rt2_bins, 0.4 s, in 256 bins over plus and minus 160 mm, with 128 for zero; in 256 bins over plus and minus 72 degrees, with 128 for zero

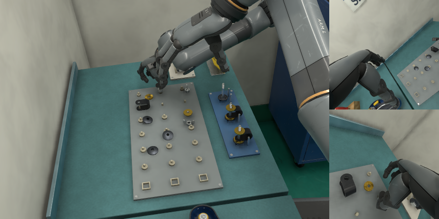R 629 -299 39, 0 2 -100, 65 -76 -1, 23, tips 17 19 108, 26 73 110, 6 44 74, -13 41 66. L 497 91 368, 0 0 -100, -100 0 0, 96, tips 17 13 122, 29 -106 123, 6 -107 125, -18 -107 121. Camera 516 642 753, 7 -75 -66, -100 -1 -8

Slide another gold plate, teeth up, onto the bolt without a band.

0 135 136 119 127 128 127 194 128 128 128 128 128 128 128 128 128 128 128 128 128 128 128 128 128 128 0 128 128 128 128 128 128 128 128 128 128 128 128
